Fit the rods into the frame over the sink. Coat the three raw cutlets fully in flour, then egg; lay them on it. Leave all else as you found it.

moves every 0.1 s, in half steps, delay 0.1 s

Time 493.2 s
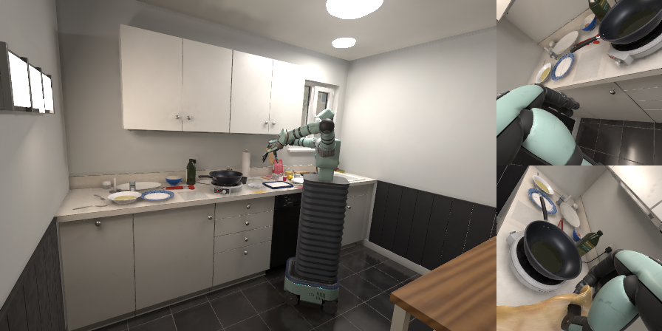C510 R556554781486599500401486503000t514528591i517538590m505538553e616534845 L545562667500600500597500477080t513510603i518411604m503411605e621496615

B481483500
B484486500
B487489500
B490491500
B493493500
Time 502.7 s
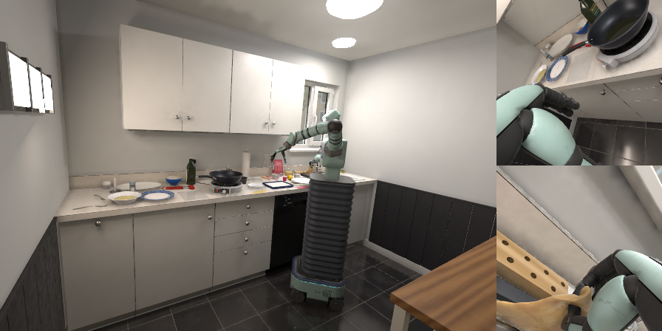C510 R704619962493595530478469592000t514528591i517538590m505538553e712578856 L559562674500600500597500477080t513510603i518411604m503411605e635496622

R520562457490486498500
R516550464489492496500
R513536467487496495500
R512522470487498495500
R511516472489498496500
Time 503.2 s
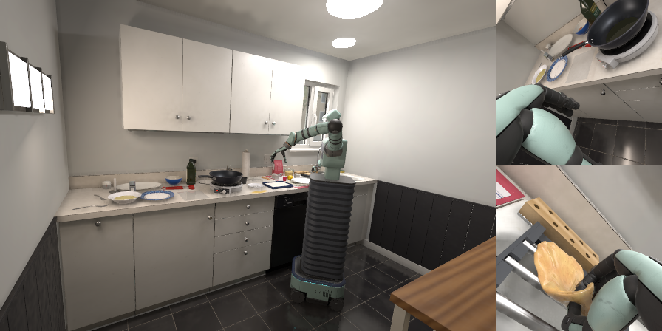C510 R709635950493598519467480592000t514528591i517538590m505538553e717583850 L559562674500600500597500477080t513510603i518411604m503411605e635496622

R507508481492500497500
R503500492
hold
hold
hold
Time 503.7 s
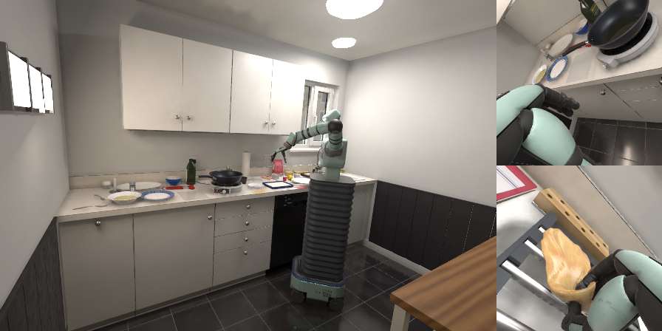C510 R711637946495599513467486593000t514528591i517538590m505538553e719584848 L559562674500600500597500477080t513510603i518411604m503411605e635496622

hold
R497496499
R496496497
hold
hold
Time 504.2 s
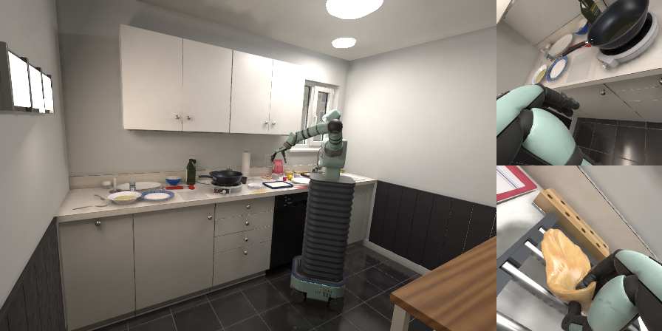C510 R711637946495599513467486593000t514528591i517538590m505538553e719584848 L559562674500600500597500477080t513510603i518411604m503411605e635496622

hold
R500496496t502511495i502494495
R503496492t501500500i499508501m500498503
R502496490t499489501i497520502m500499507
R502496490t498484501i496527502m500499508
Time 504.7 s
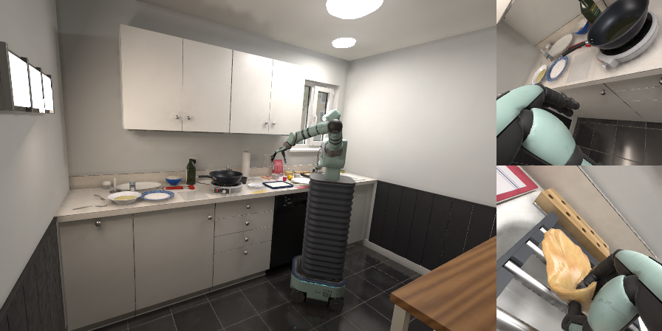C510 R711637945495599513467486593000t514528591i517539590m505538553e719584847 L559562674500600500597500477080t513510603i518411604m503411605e635496622

R502496490t498484500i497525501m500500507
R504494489i498514500
R506488484t500496499
R507480477
R506466480
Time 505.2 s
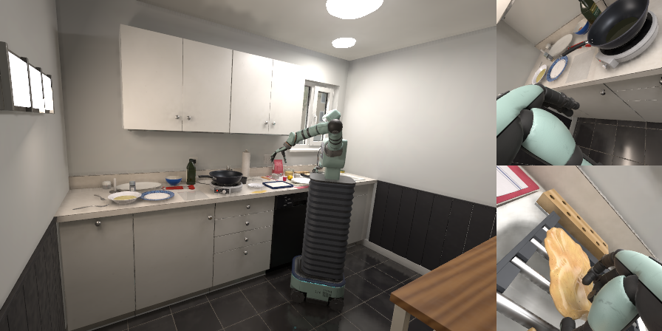C510 R712636942495599513467486593028t512511591i513568592m505536562e722586844 L559562674500600500597500477080t513510603i518411604m503411605e635496622

R498450481500496500500
R476432472500486500500e526498481
R449422458497474499500e528496480
R427426444496464497500e528492484
R412432436495458498500e524488491
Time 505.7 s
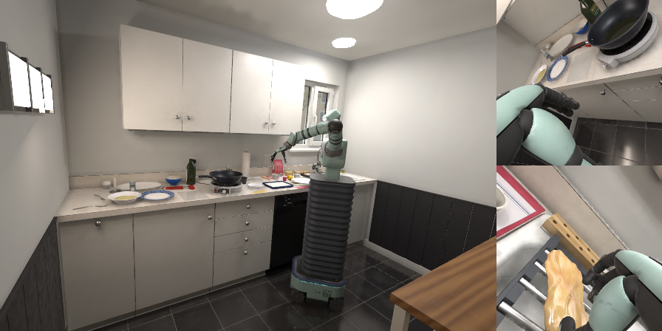C510 R707622935495599512457487590028t513511591i513568592m505536563e730586837 L559562674500600500597500477080t513510603i518411604m503411605e635496622

R407438434496456500500
R406444432496458500500
R403450431495460498500
R400454430496462500500
R398460429497466499500e493490519
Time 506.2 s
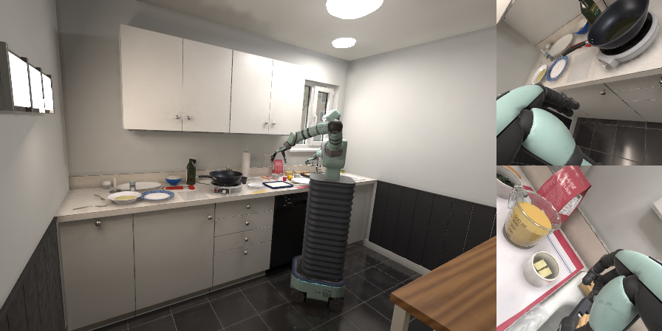C510 R682606916494600507427491567028t513511591i513568592m505536563e735582837 L559562674500600500597500477080t513510603i518411604m503411605e635496622

R395468428497470499500e484494523
R393470429497472499500e479490530
R393472429497472499500e472488535
R394472426496472502500e466488540
R396472425498472501500e458490542
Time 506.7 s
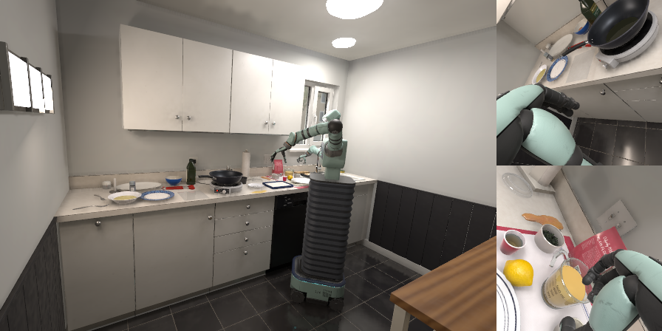C510 R654597897495600504411494544028t513511591i513568592m505536563e731579844 L559562674500600500597500477080t513510603i518411604m503411605e635496622

R400472424498474501500e453488545
R402472420498476501500e448484545
R407474420498476501500e440486542
R411472420499478503500e435486540
R413472419499478503500e431486537
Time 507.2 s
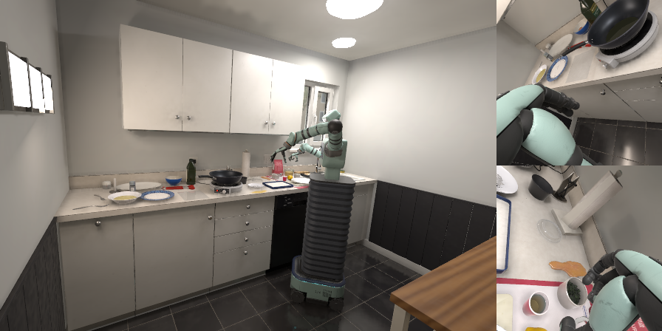C510 R627591875495600502403495522028t513511591i513568592m505536563e718575856 L559563674500600500597500477080t513510603i518411604m503411605e635496622

R417474418499478503500e423486534
R418474415499478503500e416486529
R419474414497480504500e411488522
R419472414498480505500e406492516
R424474419500480504500e404496508
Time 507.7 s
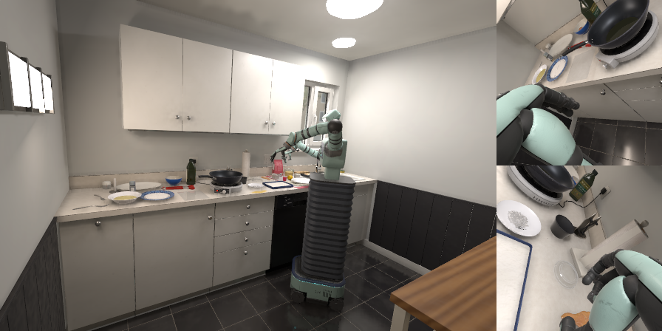C510 R603585853494600501400493502028t513511591i513568592m505536563e696571865 L559563674500600500597500477080t513510603i518411604m503411605e635496622

R440480435499486503500e420498500
R460484457499490503500e445500495
R478488477499494503500
R494492492
R501496497
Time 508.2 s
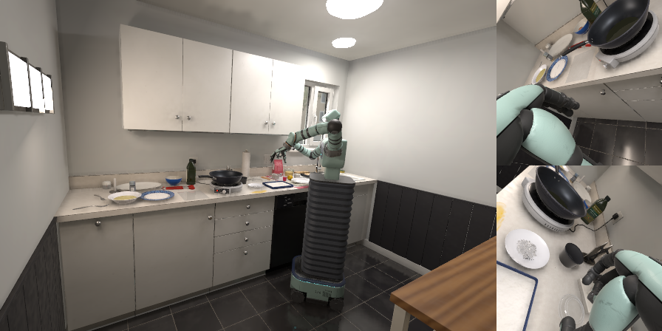C510 R589581838492600500401492490028t513511591i513568592m505536563e677570865 L558563674500600500597500477080t513510603i518411604m503411605e635496622

hold
hold
hold
hold
hold
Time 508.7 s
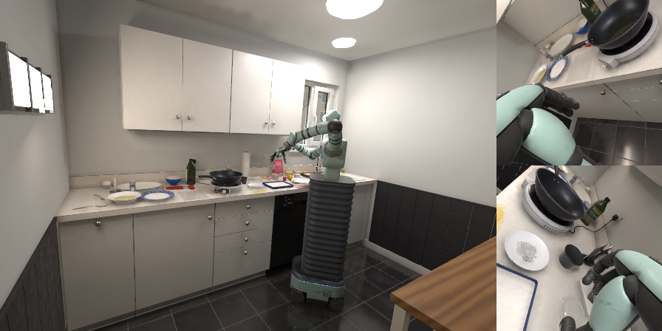C510 R588581837491600499401491490028t513511591i513568592m505536563e677570865 L559563674500600500597500477080t513510603i518411604m503411605e635496622

R504496500
R507496501
hold
hold
R502498499
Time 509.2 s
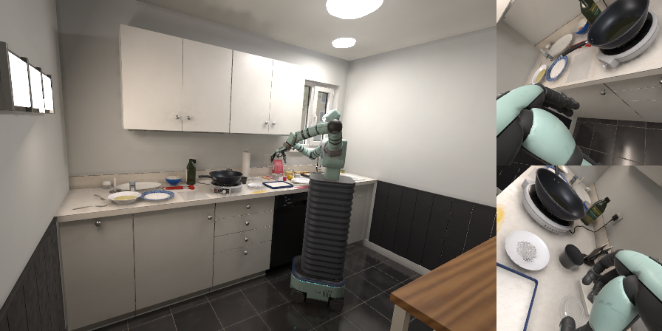C510 R589581837491600499401491490028t513511591i513568592m505536563e678570865 L559563674500600500597500477080t513510603i518411604m503411605e635496622

hold
hold
B503503500
B507507500
B510510500
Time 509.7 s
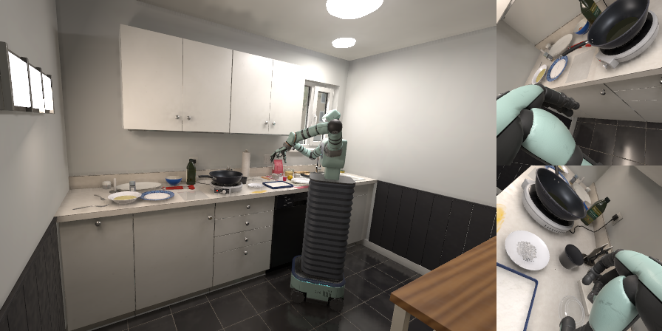C510 R589581837491600499401491490028t513511591i513568592m505536563e677570865 L559562674500600500597500477080t513510603i518411604m503411605e634496622

B514513500
B518517500
B521520500
B524523500
B527526500
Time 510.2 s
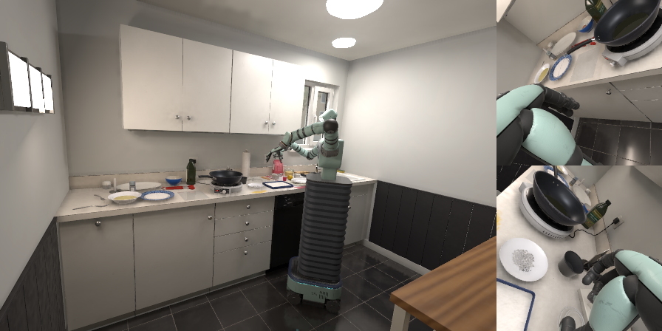C510 R579581831491600499401491490028t513511591i513568592m505536563e667570859 L548562668500600500597500477080t513510603i518411604m503411605e624496616

B529529500
B532532500
B536535500
B538537499
B540539499
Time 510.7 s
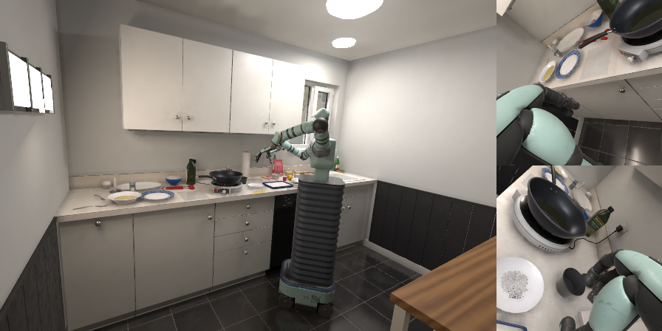C510 R558581819491600499401491490028t513511591i513568592m505536563e646570847 L528562656500600500597500477080t513510603i518411604m503411605e603496604

B543541500
B545544500
B546545500
B548546500
B549548500
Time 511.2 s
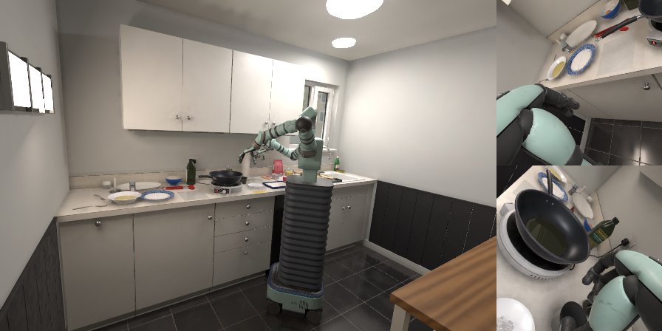C510 R529581802491600499401491491028t513511591i513568592m505536563e617570829 L498563638500600500597500477080t513510603i518411604m503411605e574496586

B550549500
B551549500
B552550500
B552551499
B552551499
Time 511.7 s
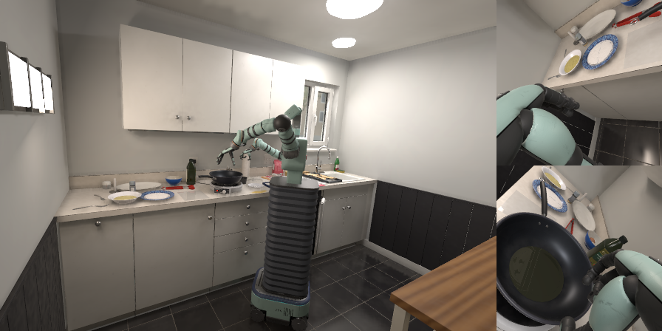C510 R495581782491600499401491491028t513511591i513568592m505536563e584570809 L464563618500600500597500477080t513510603i518411604m503411605e540496566

R502496499 B552551500
B552551500
B551550500
B550549500
B550548500
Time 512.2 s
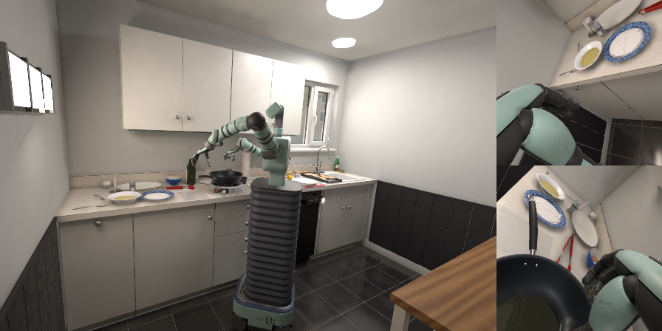C510 R460581761491600500401491491028t513511591i513568592m505536563e549570789 L429563597500600500597500477080t513510603i518411604m503411605e505496546

B549547500
B546545500
B545543499
B543541499
B541540500
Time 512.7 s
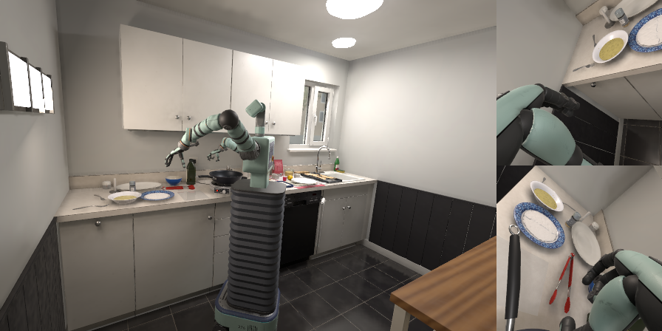C510 R428581742491600500401491491028t513511591i513568592m505536563e517570770 L397563579500600500597500477080t513510603i518411604m503411605e473496527

B538538500
B536535500
B533532500
B530530500
B528527500
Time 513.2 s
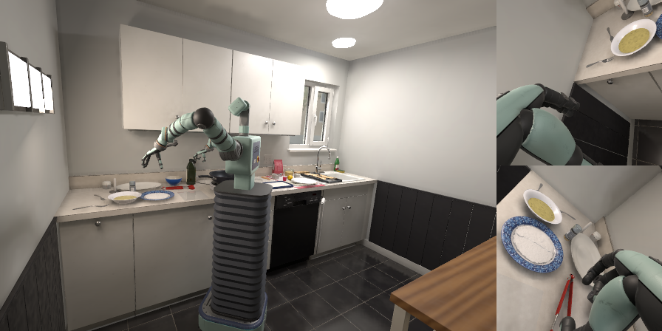C510 R403581727491600500401491491028t513511591i513568592m505536563e492570755 L372563563500600500597500477080t513510603i518411604m503411605e448496512

B525524500
B521521500
B518517500
B515514500
B511511500
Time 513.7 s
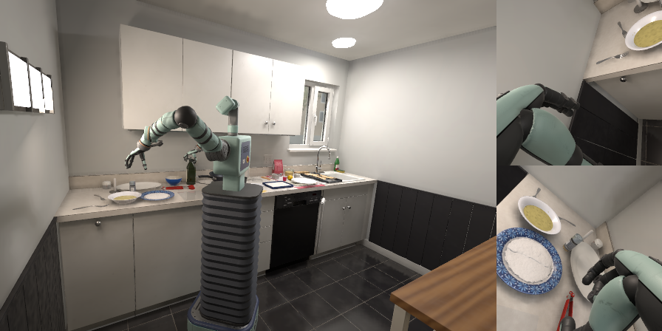C510 R387581717491600500401491491028t513511591i513568592m505536563e476570746 L356563554500600500597500477080t513510603i518411604m503411605e432496502

B507507500
B504504500
B503502502
B508503510
B518506522
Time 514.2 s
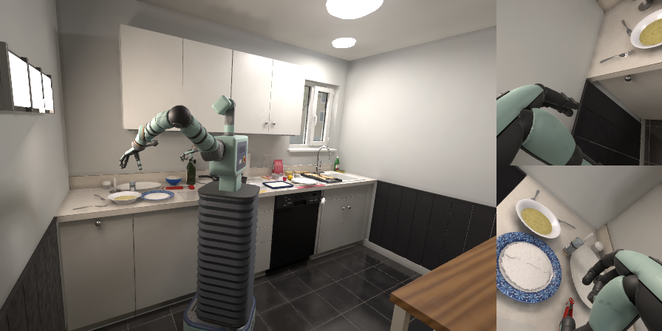C510 R382580715491600500401491491028t513511591i513568592m505536563e471570743 L352563551500600500597500477080t513510603i518411604m503411605e428496500

B528510534
B536514545
B543517555
B550520563
B554522569
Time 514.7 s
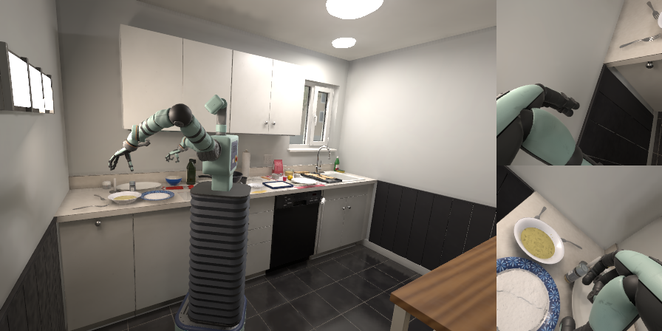C510 R352581699491600498403491476028t513511591i513568592m505536563e435570739 L345562533500600500600500491080t513510603i518411604m503411605e427496493

B557523573
B558524575
B558525574
B557524572
B554522568
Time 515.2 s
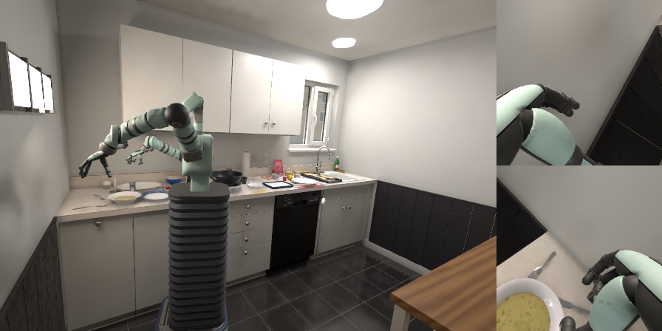C510 R300581656492600496414491451028t513511591i513568592m505536563e369570717 L339562494500600500598500519080t513510603i518411604m503411605e430496478

B549519562
B542517553
B534514544
B526510533
B517506521
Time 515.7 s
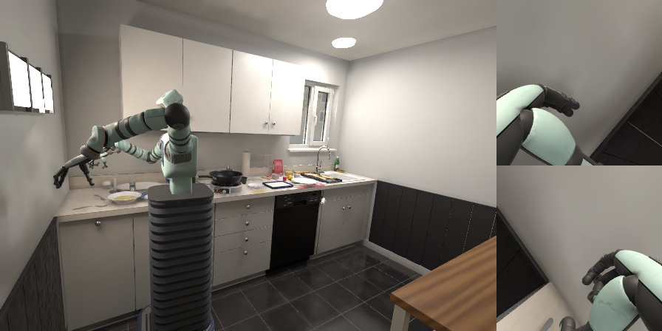C510 R268581610494600495427492432028t513511591i513568592m505536563e323570687 L342563461500600500591500540080t513510603i518411604m503411605e436497467

B507502509
hold
hold
hold
hold
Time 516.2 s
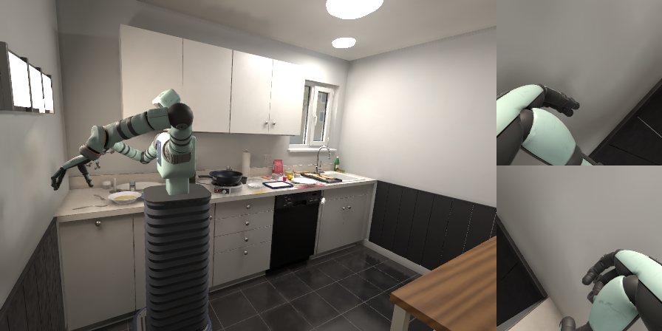C510 R265580603493600494430491430028t513511591i513568592m505536563e316570681 L345562457500600500590500544080t513510603i518411604m503411605e437496465

hold
hold
hold
hold
hold
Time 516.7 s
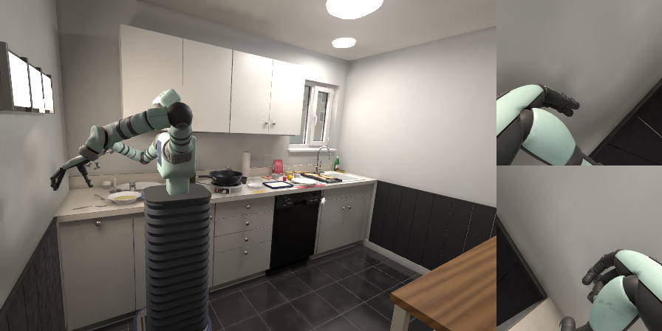C510 R264581602494600494429491430028t513511591i513568592m505536563e315570681 L345563457500600500590500544080t513510603i518411604m503411605e436496466

R504498503
R501506502e495474518 L503506501e494496507
R500522500e493452537 L500524500e490504511
R500538500e492456535 L500540500e490520511
R500546500e492470526 L500546500e491528509
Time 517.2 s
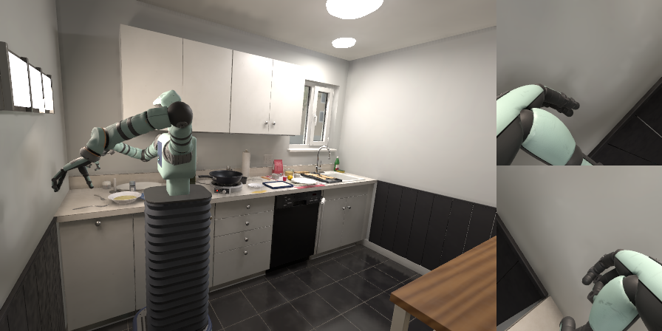C510 R265583603494600494429491430028t513511591i513568592m505536563e315565685 L345565457500600500590500544080t513510603i518411604m503411605e435496467

R503544501e495478518 L500544500e492532506
R503538501e495482513 L503538501e495532504
R503524501e495482509 L504526503e501532506
Re496476506 Le503520507
hold
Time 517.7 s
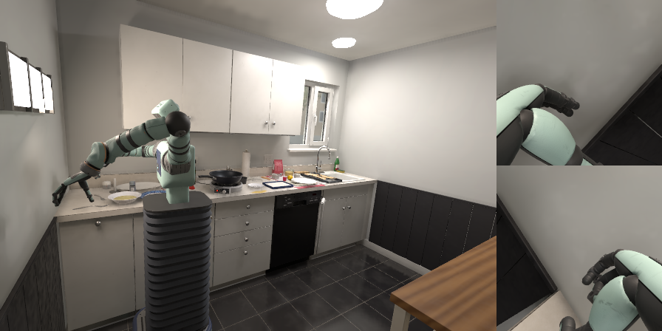C510 R264596603493600494429491430028t513511591i513568592m505536563e313559689 L345578457500600500590500544080t513510603i518411604m503411605e434504469

hold
R503498501
hold
hold
Re501528497
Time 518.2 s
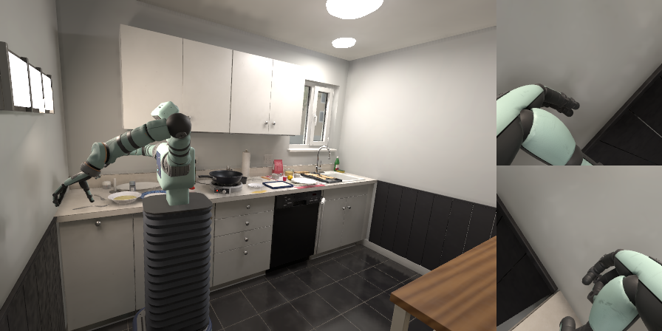C510 R265596603494600494429491430028t513511591i513568592m505536563e313556690 L345577457500600500590500544080t513510603i518411604m503411605e434505469

Re503562492
Re504580485
Re505586478
Re505590469
Re504576467
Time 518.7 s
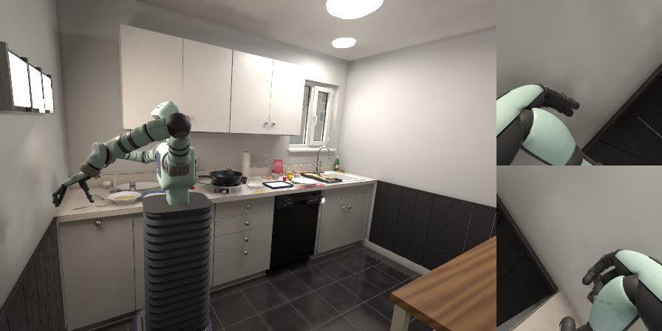C510 R264596603494600494429491430028t513511591i513568592m505536563e314572687 L345578457500600500590500544080t513510603i518411604m503411605e434505469

hold
hold
hold
R495506531t501503500i501497500e519506513
R488516563502500499500t501505500i501492500e538510529
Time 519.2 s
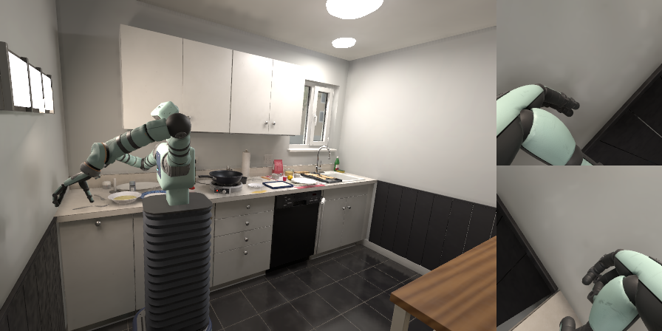C510 R265596603494600494429491430028t513511591i513568592m505536563e314582683 L345578457500600500590500544080t513510603i518411604m503411605e434505469

R482524588503498496500t501505500e548508537
R478530603503498496500e553506537
R475530607504500498500t500502500i500496500e550506531
R476532602505500497500e542508522
R477530591t499497500i500499500e531508514
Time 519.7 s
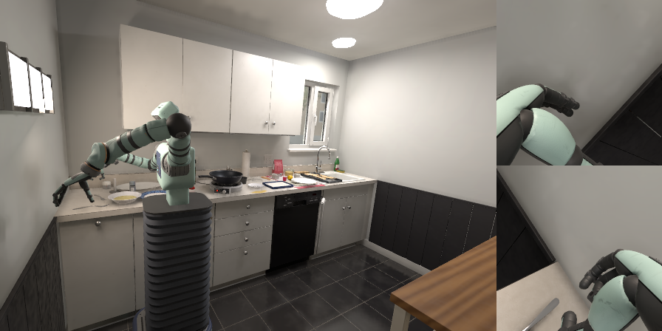C510 R259603626496600495430494429019t514516591i514560592m505536563e328585691 L345578457500600500590500544080t513510603i518411604m503411605e434505469

R480530583504500498500t500502499i501496498m500500499e524508509
R479530581504500498500t500501500i500499500m500501500e518508505
R478530579504500498500t501504500m500501500e510506502
R478530579504500498500t501502500i500499500m500500501e504506500
R479528577504500498500t501506498i501494498m500500498e501504497
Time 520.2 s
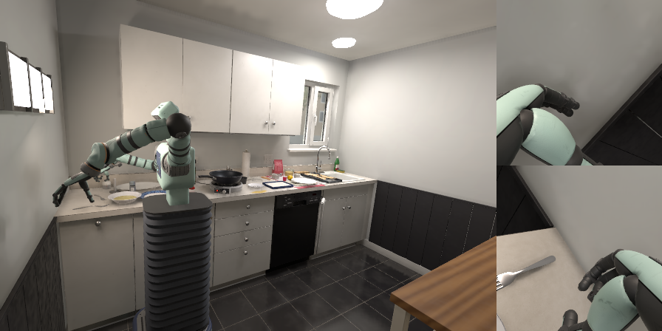C510 R253612650499600498430497428017t513518591i514557591m505537562e334587694 L345578457500600500590500544080t513510603i518411604m503411605e434505469

R483522563504500498500t500501500i500499500m500499500e496502497
R490514545t500501500i500502500
R495508522i499504501m500500501
R498500510503500501500
hold
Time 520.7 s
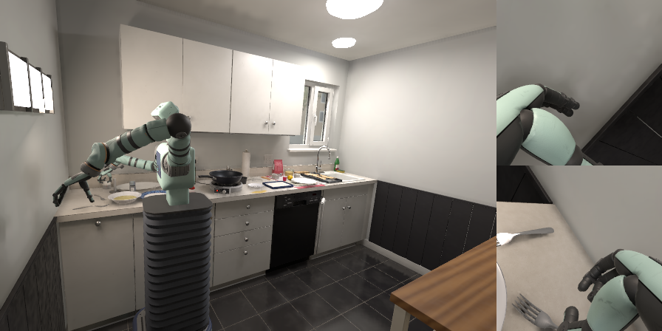C510 R249618666500600499431499428013t514521590i514557591m505536562e334588693 L345578457500600500590500544080t513510603i518411604m503411605e434505469

hold
hold
hold
hold
R501496497
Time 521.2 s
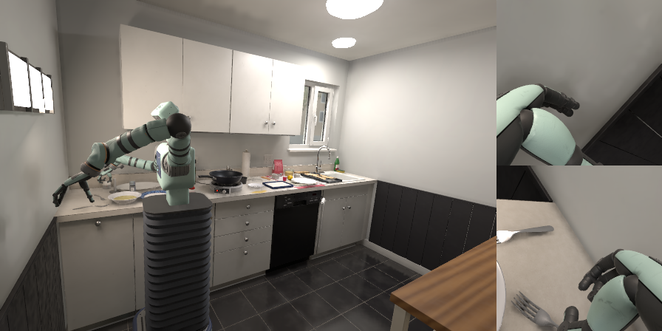C510 R249618666500600500431500428014t514521590i514558591m505537562e334588693 L345578457500600500590500544080t513510603i518411604m503411605e434505469

hold
hold
hold
R489520505500498500500
R477544511500496500500
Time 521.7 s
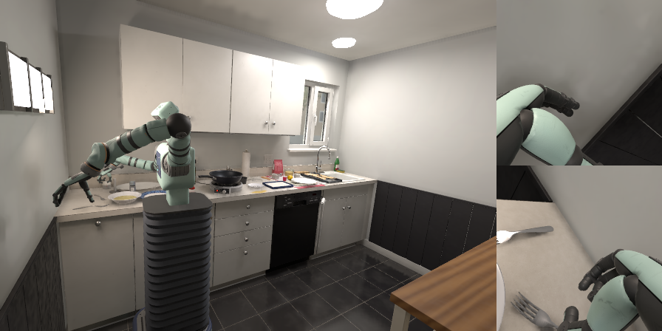C510 R248618666500600500431500428014t514521590i514558591m505537562e333588693 L345578457500600500590500544080t513510603i518411604m503411605e434505469

R470552512500494500500
R468556513500494500500
R467556515500494500500
R469554515
R475546512503496501500
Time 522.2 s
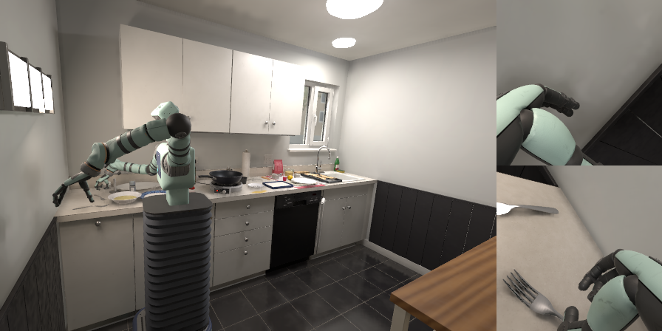C510 R240633669501600499435500424014t514521590i514558591m505537562e325592685 L345578457500600500590500544080t513510603i518411604m503411605e434505469

R482532509
R492518506501498502500
R497504504
hold
R503496501
